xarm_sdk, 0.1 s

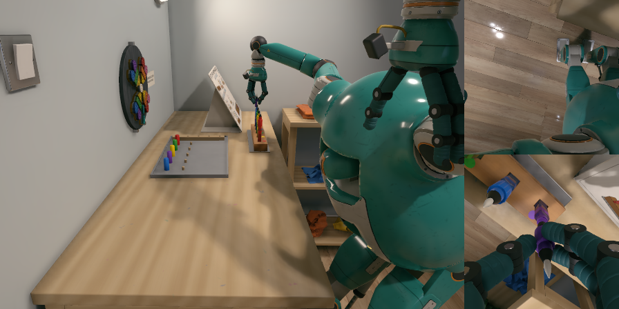R 112 -731 155, -2 -4 -100, 51 -86 3, 6, tips 0 -13 145, 12 8 146, -12 13 147. L 242 285 310, 0 0 -100, 0 -100 0, 126, tips 0 75 145, 12 -74 147, -12 -74 147. Base. Camera 580 645 441, -23 -91 -35, -97 25 0
right.set_servo_cartesian([112.4, -731.1, 155.4, 178.4, 2.1, 30.5])
right.set_gripper_position(41)
right.move_thumb(0.0, -12.6, 145.3)
right.move_index(11.5, 8.1, 146.2)
right.move_middle(-11.5, 13.0, 147.0)
left.set_servo_cartesian([242.3, 285.0, 309.8, 180.0, -0.1, -0.1])
left.set_gripper_position(850)
left.move_thumb(0.0, 75.1, 145.4)
left.move_index(11.5, -74.0, 146.6)
left.move_middle(-11.5, -74.0, 146.6)
base.move(0.0, 0.0, 0.0)

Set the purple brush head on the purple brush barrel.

right.set_servo_cartesian([112.4, -731.1, 149.3, 178.4, 2.1, 30.5])
right.set_gripper_position(0)
right.move_thumb(0.0, -4.4, 142.1)
right.move_index(11.5, 5.8, 145.1)
right.move_middle(-11.5, 1.1, 142.1)
base.move(-0.1, -0.1, 0.0)
